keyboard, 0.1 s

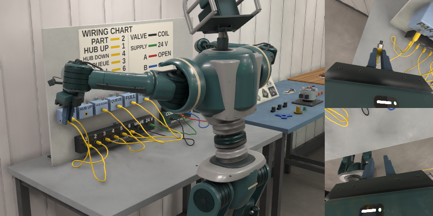R 218 446 1959, 19 97 -18, 67 0 74, 28. L -371 483 1625, -22 97 13, 51 0 86, 12. Base. Camera 723, 0 26 97, 100 1 0

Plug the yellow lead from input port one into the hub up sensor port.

L> d17 r4 w21 e2 x12
